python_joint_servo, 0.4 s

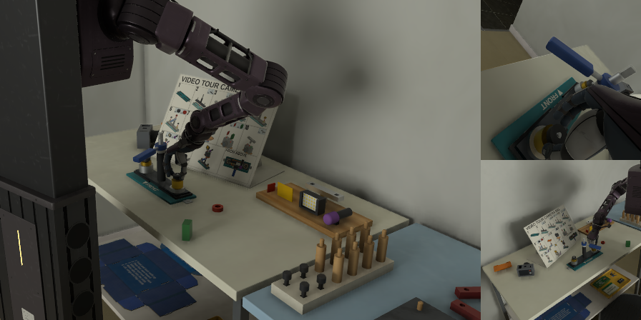R joints 58 36 -110 104 55 -25 -7, 330 -7 68, 0 0 -100, 6 100 0, 32, tips 13 17 104, 20 62 106, 5 62 105, -8 34 52, -18 33 48. Torso joints 765. Base. Camera -731 -972 636, 77 54 -34, 58 -81 3
arm.servo_j([1.004, 0.627, -1.928, 1.816, 0.961, -0.444, -0.118])
arm.gripper.move(0.032)
arm.move_thumb(0.013, 0.017, 0.104)
arm.move_index(0.020, 0.062, 0.106)
arm.move_middle(0.005, 0.062, 0.105)
arm.move_ring(-0.008, 0.034, 0.052)
arm.move_little(-0.018, 0.033, 0.048)
torso.move(0.765)
base.move(0.000, 0.000, 0.000)

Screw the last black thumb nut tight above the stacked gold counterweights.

arm.servo_j([1.134, 0.490, -2.014, 1.605, 1.828, -0.626, -1.269])
arm.move_ring(-0.008, 0.034, 0.055)
arm.move_little(-0.018, 0.033, 0.049)
torso.move(0.763)
